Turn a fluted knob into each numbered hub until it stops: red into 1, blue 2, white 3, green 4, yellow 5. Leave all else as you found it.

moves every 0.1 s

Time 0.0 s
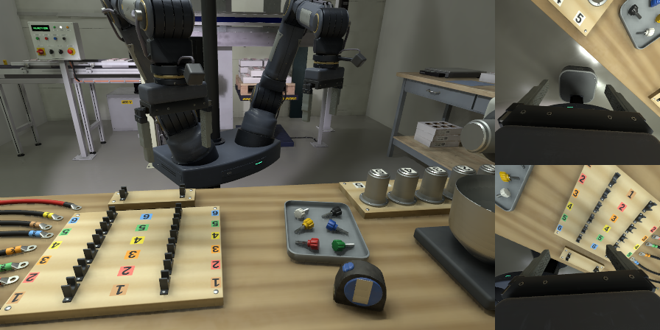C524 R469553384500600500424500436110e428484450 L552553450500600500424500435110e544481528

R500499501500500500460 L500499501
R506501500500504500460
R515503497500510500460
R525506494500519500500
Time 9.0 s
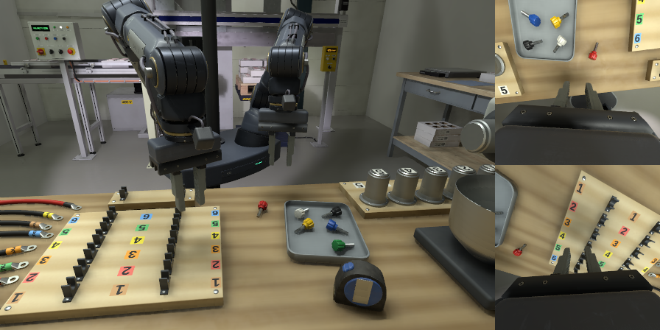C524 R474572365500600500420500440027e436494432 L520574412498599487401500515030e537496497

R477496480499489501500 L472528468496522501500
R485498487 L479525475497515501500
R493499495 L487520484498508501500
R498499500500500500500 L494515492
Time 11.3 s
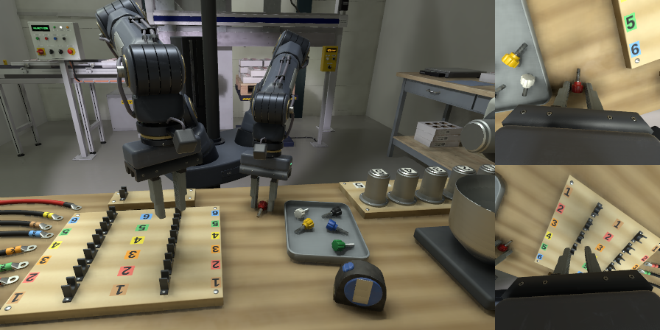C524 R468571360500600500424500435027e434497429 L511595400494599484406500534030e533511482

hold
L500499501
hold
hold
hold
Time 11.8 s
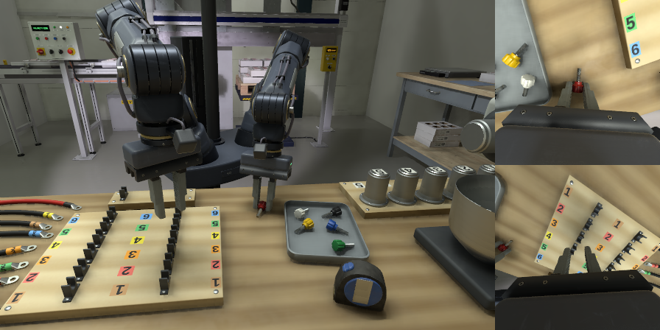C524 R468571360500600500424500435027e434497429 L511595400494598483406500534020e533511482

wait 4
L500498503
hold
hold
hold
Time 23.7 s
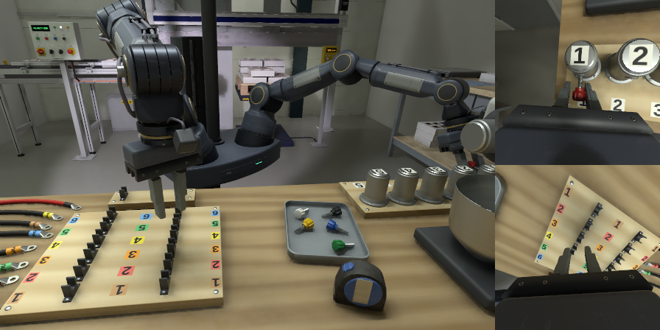C524 R468571360500600500424500435027e434497429 L651586424527588460404525490027e584525506

R500499502 L494506501
L491494501
L492482500
R499498501 L491477500
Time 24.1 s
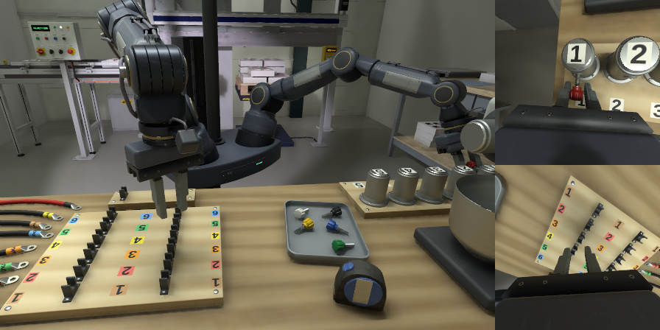C524 R469571360500600500424500435027e434497429 L650585424528587460404526490026e583522507

L492478500
L500485501
L508492501
L510505502
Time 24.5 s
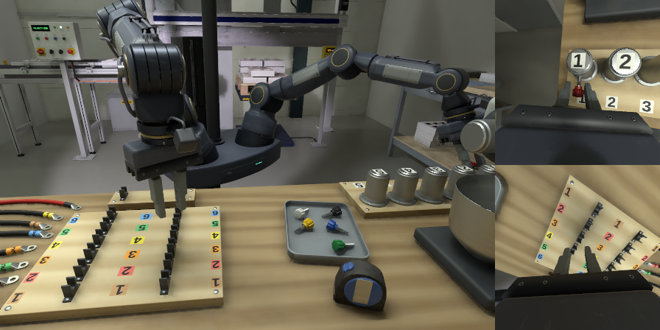C524 R468571360500600500424500435027e434497429 L650579424527588460404525490026e583521507

R500500501 L510515502
L511521502
L510520502
R500499501 L502513502
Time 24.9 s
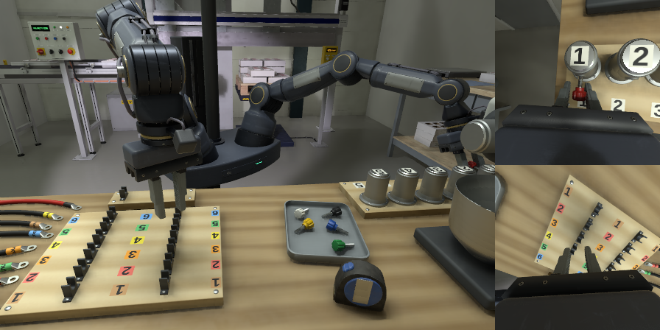C524 R468571360500600500424500435027e434497429 L651585424527588460404525490027e584526506

L494505501
L491494500
L492483500
R499498501 L491477500
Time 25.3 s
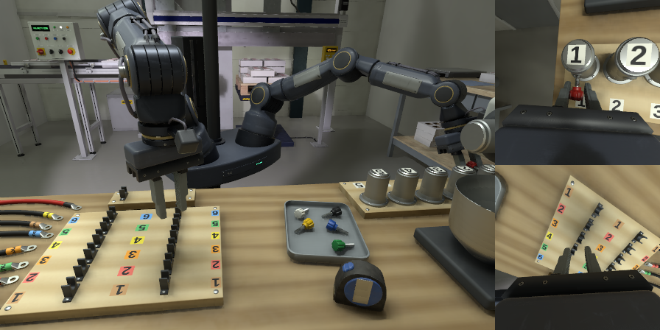C524 R469571360500600500424500435027e434497429 L650586424528587460404526490026e583522507

L492478500
R500499501 L496485500
L501492501
hold
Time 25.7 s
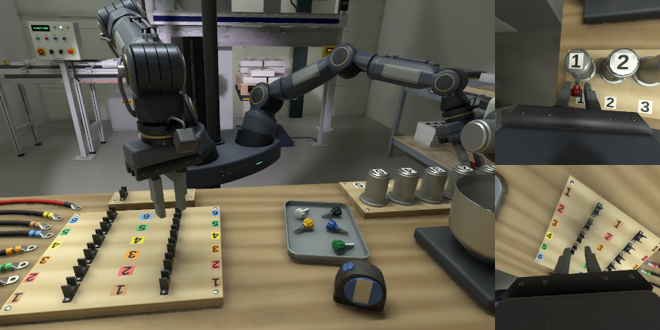C524 R468571360500600500424500435027e434497429 L649579424528587460404526490025e582520507

R500500501
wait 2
L500499501
hold
L501499501
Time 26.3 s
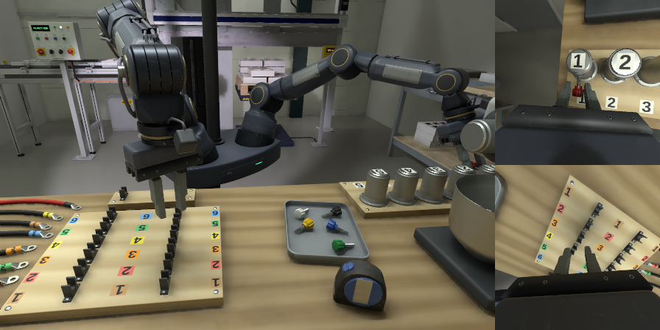C524 R468571360500600500424500435027e434497429 L649579424528587460404526490025e582521507

L504498501
L507502500
L509511501
L511518501
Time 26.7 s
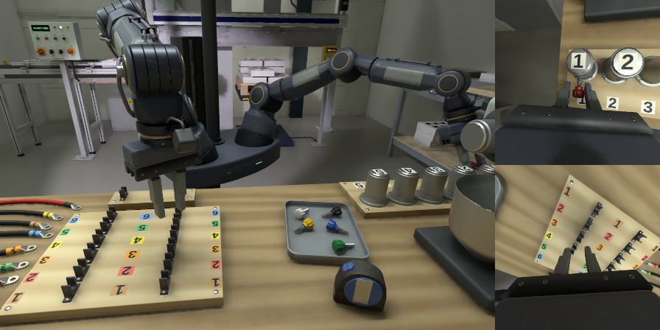C524 R468571360500600500424500435027e434497429 L650580423527588461404525491027e583524506

L511521502
L507516501
L498510501
L492499500
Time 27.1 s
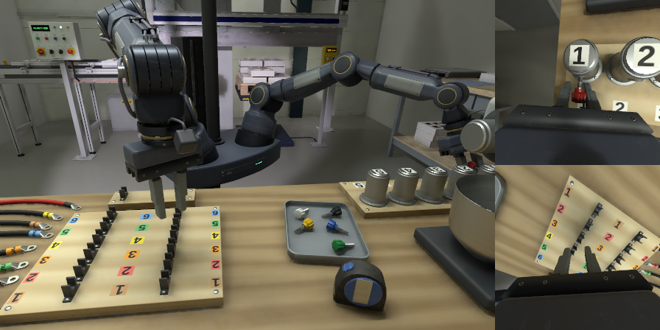C524 R469571360500600500424500435027e434497429 L651588423528588460404526490025e584525506

L491487500
L491479500
L491477500
R499499501 L496481500
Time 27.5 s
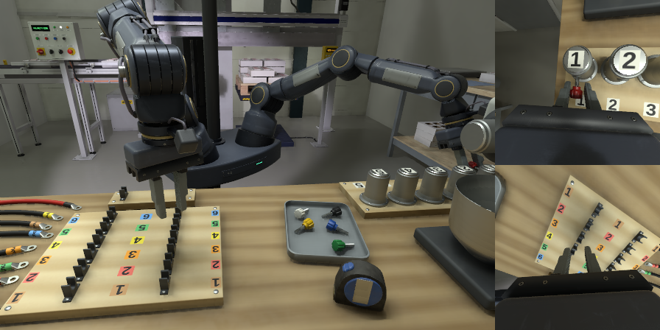C524 R469571360500600500424500435027e434497429 L649581423528587460404526490026e582521507

L504488500
L510499501
L510512502
L511518503
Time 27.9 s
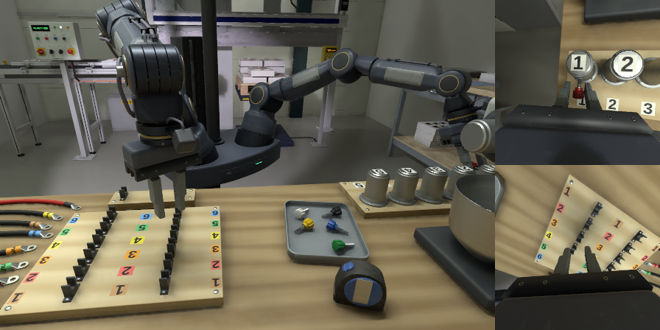C524 R468571360500600500424500435027e434497429 L650580423527588460404525490027e583524505

R500499501 L511521503
L506517503
L498510502
L492500501
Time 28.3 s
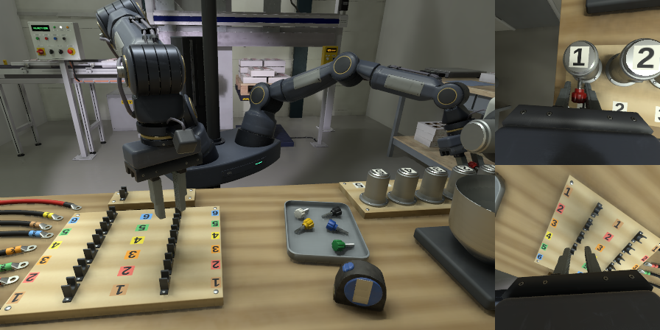C524 R468571360500600500424500435027e434497429 L652587423528587460404526490025e584526505

L490488500
R499499501 L491479500
R500499501 L491477500
L495480500
